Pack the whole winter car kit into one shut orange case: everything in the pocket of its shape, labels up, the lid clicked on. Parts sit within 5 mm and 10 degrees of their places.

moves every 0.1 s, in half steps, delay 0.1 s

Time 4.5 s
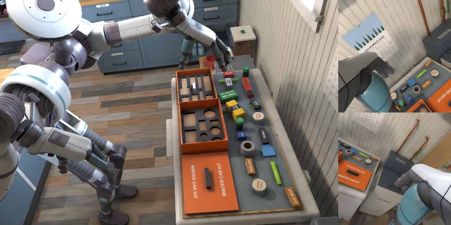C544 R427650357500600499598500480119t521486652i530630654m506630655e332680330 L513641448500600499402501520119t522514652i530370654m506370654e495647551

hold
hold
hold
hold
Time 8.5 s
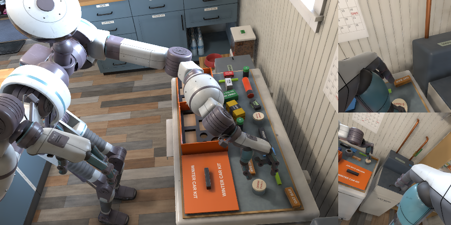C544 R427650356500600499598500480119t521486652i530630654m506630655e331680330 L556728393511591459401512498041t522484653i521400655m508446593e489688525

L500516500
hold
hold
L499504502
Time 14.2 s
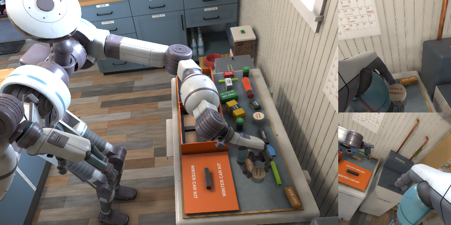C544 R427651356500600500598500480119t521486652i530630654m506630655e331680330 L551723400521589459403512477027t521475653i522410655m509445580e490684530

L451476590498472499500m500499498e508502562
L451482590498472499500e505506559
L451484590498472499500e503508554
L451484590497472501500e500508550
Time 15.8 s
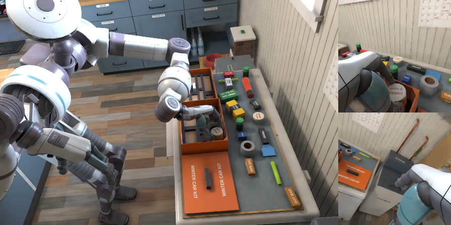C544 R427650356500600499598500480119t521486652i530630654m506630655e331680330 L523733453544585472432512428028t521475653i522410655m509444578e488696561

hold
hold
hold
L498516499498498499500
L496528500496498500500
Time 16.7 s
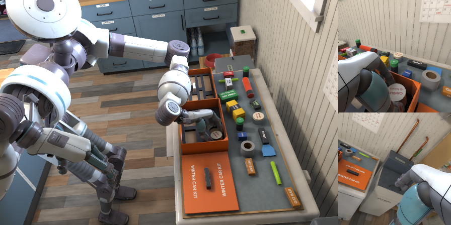C544 R427650356500600499598500480119t521486652i530630654m506630655e331680330 L522738453544585471432510427028t521475653i522410655m509444578e487700562

L499502502505500504500
L503504497509500508500
L505508493512500512500e507488479
L505512493511500511500e504490480
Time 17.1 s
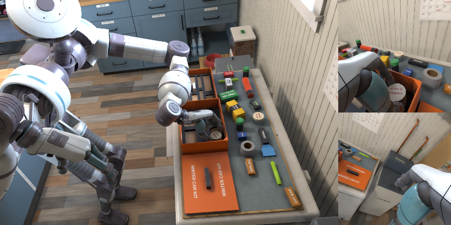C544 R427650356500600499598500480119t521486652i530630654m506630655e331680330 L522738454541588475432511428028t521475653i522410655m509444578e487699560

L504512495506500507500
L501508498503500503500
L500504500
hold
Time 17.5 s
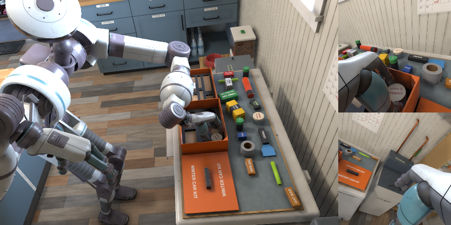C544 R427650356500600499598500480119t521486652i530630654m506630655e331680330 L523741453536591479431511428028t521475653i522410655m509444578e487699558

hold
Lt500491499i501509499
Lt500497500i500503500
Lt500501500i500499500
hold
Lt500501500i500499500
Lt500501500
Lt500503500i499497500
Lt500505500i499495500m500501504
Lt501503500m500501507
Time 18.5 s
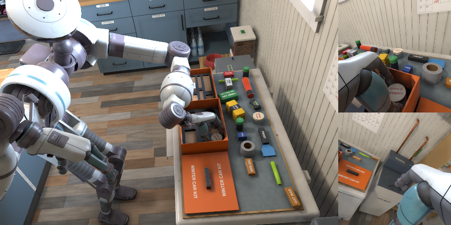C544 R427650356500600499598500480119t521486652i530630654m506630655e331680330 L523741453536591479431511428034t521479654i521406655m509445579e487699558

Lt500502500i500497500m500499509
Lm500500508
Lm500500507
L500498500m500501505
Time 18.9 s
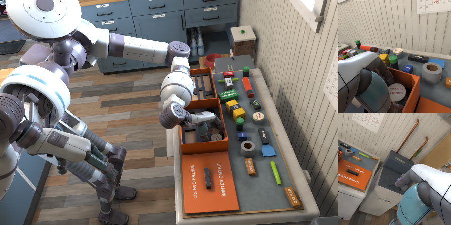C544 R427650356500600499598500480119t521486652i530630654m506630655e331680330 L523741453536591479431511428036t521481654i521403655m509445589e487699558

L500484500
L500466500m500500502
L500444500e512464498
L502430501e520436500
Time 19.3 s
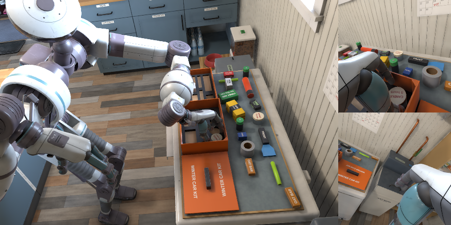C544 R427650356500600499598500480119t521486652i530630654m506630655e331680330 L523734453537591479431511428037t521481654i521403655m509446593e489695558

L509416504501506503500e522418509
L516416509504512506500e524398521
L527434518507518509500e517392536
L534460523509522510500e509408545
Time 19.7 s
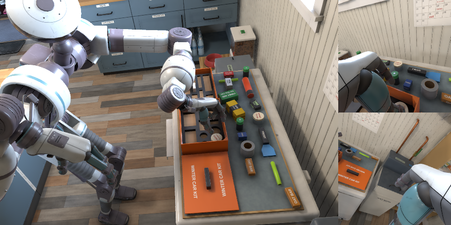C544 R427650356500600500598500480119t521486652i530630654m506630655e331680330 L526718455532592479426510434037t521481654i521403655m509446593e493675562

L541482526510526513500e501440555
L543500527510530513500e495466552
L547510529512532512500
L547518529512532512500
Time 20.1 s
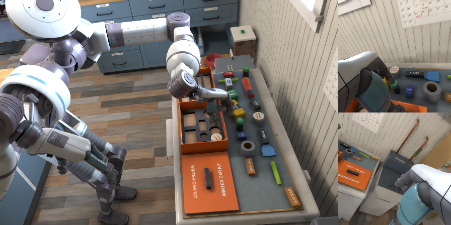C544 R427650356500600499598499480119t521486652i530630654m506630655e331680330 L534717461520596481413508452037t521481654i521403655m509446593e493665572

L547524529515532511500
L547526527516532509500e492508534
L547528527514532508500
L545528528514532508500
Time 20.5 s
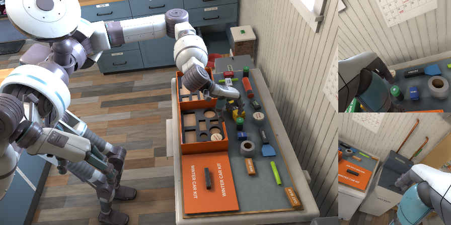C544 R427651356500600499598500480119t521486652i530630654m506630655e331680330 L544722467509599489404506474037t521481654i521403655m509446593e491666579

L541524526513528506500
L534522521511524505500
L528518516510520502500
L522512514508516501500
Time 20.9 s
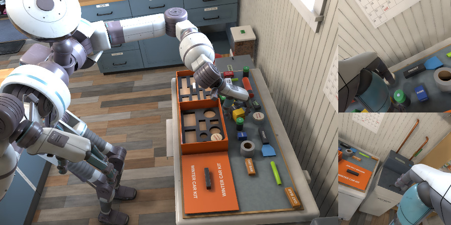C544 R427650356500600499598499480119t521486652i530630654m506630655e331680330 L551727472504600498400503493037t521481654i521403655m509446593e490666583

L512506507
L505502504502502501500
L500502500
hold
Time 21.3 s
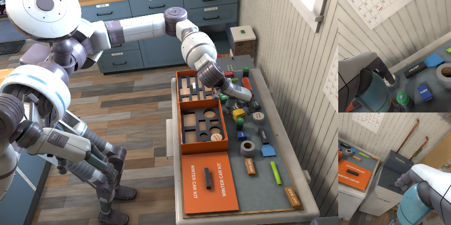C544 R427650356500600499598500480119t521486652i530630654m506630655e331680330 L553728473503600500400503497037t521481654i521403655m509446593e490666583

hold
hold
L501520498499502497500t500496500i500504500
L502540496t500498500i500502500e500516496
L501546498t501494499i501506499m500500498e500518496
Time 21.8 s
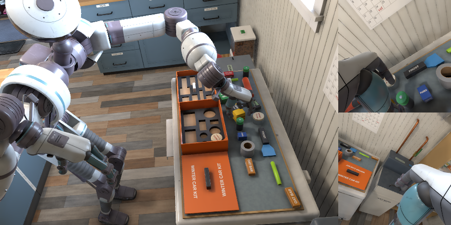C544 R427650356500600499598500480119t521486652i530630654m506630655e331680330 L553731473504600499400504497034t521480654i521405655m509446593e490668583

L503534499t500498500i500503500m499500500e500512500
L500520500t500498500i500503500m499500500e500510500
Lt500495499i500506499m500500498
Lt500501500i500501500m500500501
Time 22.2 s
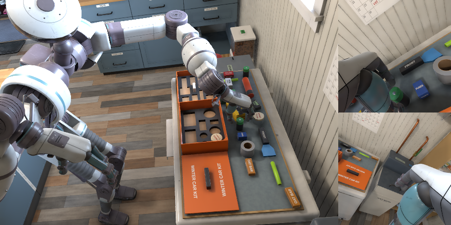C544 R427650356500600499598500480119t521486652i530630654m506630655e331680330 L553737472504600499400504497030t521477653i522408655m508446592e490669583

Lt500499500i500499500
L500502500i500500501m500500502
Lt500496500i500505500
Lt500495500
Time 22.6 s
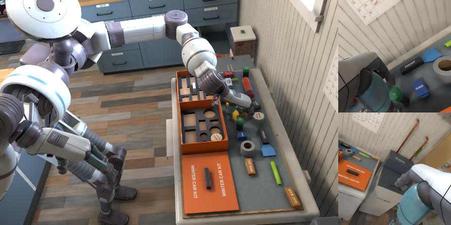C544 R427650356500600499598500480119t521486652i530630654m506630655e331680330 L553737472504600499400504497028t521475653i522409655m508446593e490670583

Lt500495500i501506500
Lt500496500i501505500
Lt500496500i501505500
Lt500496500i500506500
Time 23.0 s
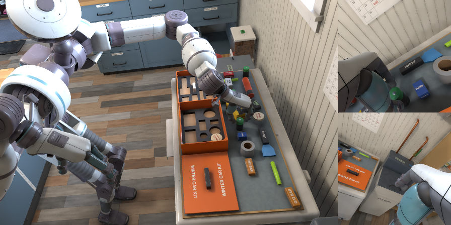C544 R427650356500600499598500480119t521486652i530630654m506630655e331680330 L553737472504600499400504497018t522470653i523416655m508446593e490669583

Lt500496500i500505500
Lt500499499i500502499
Lt500494498i501506498m500500498
Lt501489497i502510497m500501496
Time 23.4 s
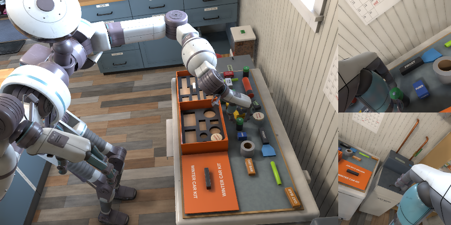C544 R427650356500600499598500480119t521486652i530630654m506630655e331680330 L553737472504600499400504497016t522469653i523419655m508446593e490670583

Lt501488497i502511497
L500496500t501489498m500500496
L500484500m500500496
L498470499m500500496
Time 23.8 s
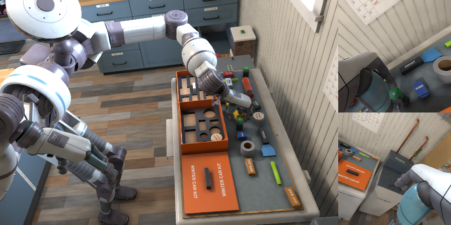C544 R427650356500600499598500480119t521486652i530630654m506630655e331680330 L553736472504600499400504497014t522468653i524420654m508446587e490669583

L496452498m500500496
L491436496e501468503
L478422491499500497500m500500496e501460503
L461420483497500497500e501460503
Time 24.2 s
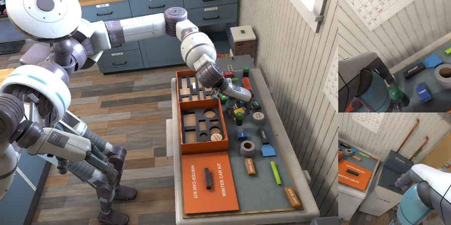C544 R427650356500600499598500480119t521486652i530630654m506630655e331679330 L551723471505600499400505497014t522467653i524420654m508446583e490663583

L441436475495500496500m500500496e502472496
L429448468493500495500e502480494
L416468462494500493500m500499498e504492491
L411486460494500493500e506500481
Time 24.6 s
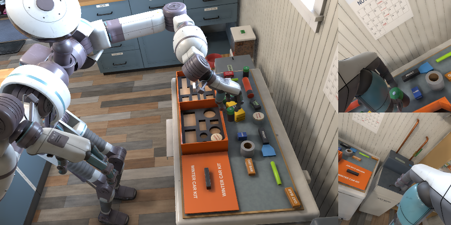C544 R427651356500600499598500480119t521486652i530630654m506630655e331680330 L536712465509599494400509497014t522468653i524420654m509446579e490659582

L407498458494500493500e507506475
L407508458492500494500e507514468
L411524460493500495500e509522465
L422540464493500495500e507532464
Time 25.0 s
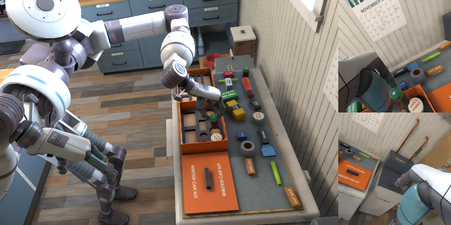C544 R427651356500600499598500480119t521486652i530630654m506630655e331680330 L517714456514598489401514496015t522468653i524420654m509445579e492662576

L445548472495500496500e504534469
L466554483e502532479
L483552493500500500500e500530489
L494538498e499522497
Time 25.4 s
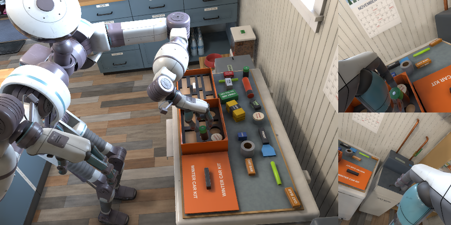C544 R427651356500600499598500480119t521486652i530630654m506630655e331680330 L509724451517598487401516496015t522468653i524420654m509445579e493669571

L500522500e499510502
hold
L500498500
hold
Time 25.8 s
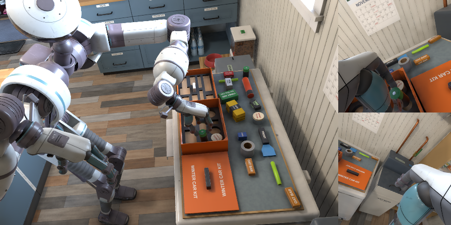C544 R427650356500600499598500480119t521486652i530630654m506630655e331680330 L508727451516598487401516496015t522468653i524420654m509445579e492670571

L500500500
L500510500
L500520500499502502500
L501518498
L500510500
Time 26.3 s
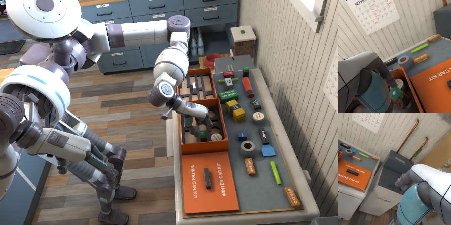C544 R427650356500600499598500480119t521486652i530630654m506630655e331680330 L508730451516598487401515497015t522468653i524420654m509445579e492672571

L497504503
L496502505
L501502498506500507500
L508506491513500514500
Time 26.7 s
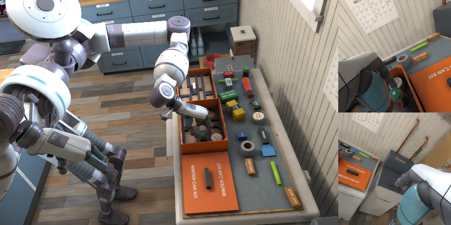C544 R427650356500600499598500480119t521486652i530630654m506630655e331680330 L508731452515598487401515497015t522468653i524420654m509445579e492672571

L513510486518500519500
L513514486517500516500e507488464
L508518491511500511500e505492474
L502516496505500504500e501500487
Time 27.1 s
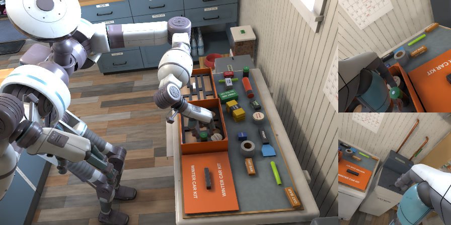C544 R427651356500600499598500480119t521486652i530630654m506630655e331680330 L510732450504600498400504498014t522466653i524419654m509445579e493670565

hold
hold
hold
hold
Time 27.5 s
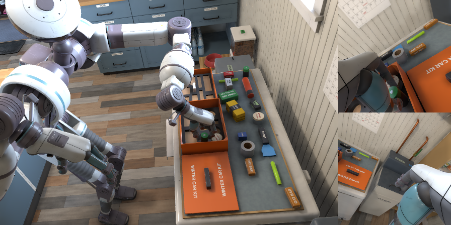C544 R427650356500600499598500480119t521486652i530630654m506630655e331680330 L510733449503600499400503498013t522466653i524419654m509445579e493670564

L497498503497500497500
L493490506492500492500
L492480509486500487500t502491498m500499500
L491470511485500485500
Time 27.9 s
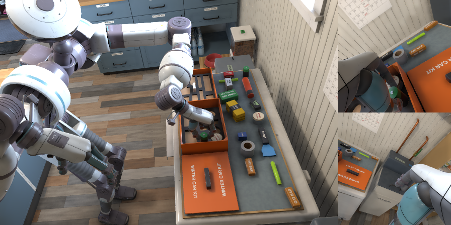C544 R427651356500600500598500480119t521486652i530630654m506630655e331680330 L510732450507600495400506498014t522466653i524419654m509445579e493671567

L492472509486500487500
L493480506489500491500
L497490501
L500496500499500497500
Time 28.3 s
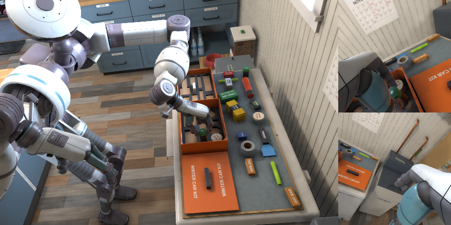C544 R427650356500600499598499480119t521486652i530630654m506630655e331680330 L508727451515598486401515497014t522466653i524419654m508444579e492671572

hold
hold
L500520500500498500500e501504494
L503538499501498498500e500514489
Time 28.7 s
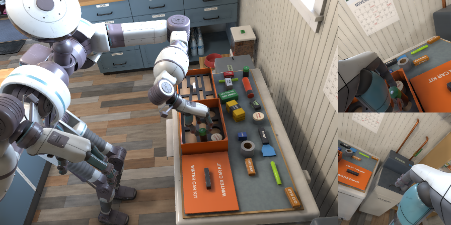C544 R427650356500600499598500480119t521486652i530630654m506630655e331679330 L509727451516598486401515497014t522466653i524419654m508444579e492671571

L503534497e499516491
L501516498
L497504503500500500500
hold
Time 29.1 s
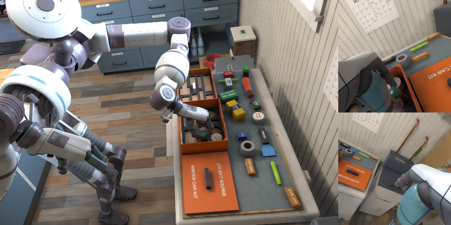C544 R427650356500600499598500480119t521486652i530630654m506630655e331680330 L509733451516598486401516496014t522466653i524419654m508444579e492673571

L500500500505500504500
L504504495509500508500
L508510492511500511500
L508514492509500510500
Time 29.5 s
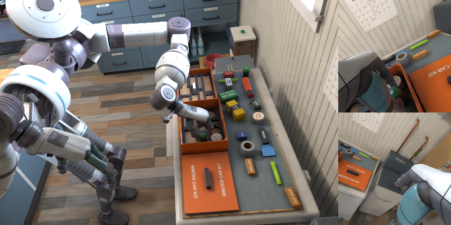C544 R427650356500600499598500480119t521486652i530630654m506630655e331680330 L509734451513599491401512496014t523466653i524419654m508444579e493673568

L504510495506500507500
L501506498
hold
L499502502
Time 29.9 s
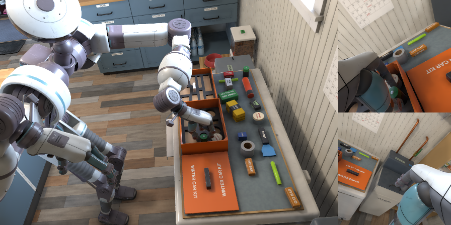C544 R427650356500600499598500480119t521486652i530630654m506630655e331680330 L510736450509599494400508497014t523466653i524419654m508444579e493673567

hold
L500500500
Lt500493498i500508498
Lt500498500i500503500
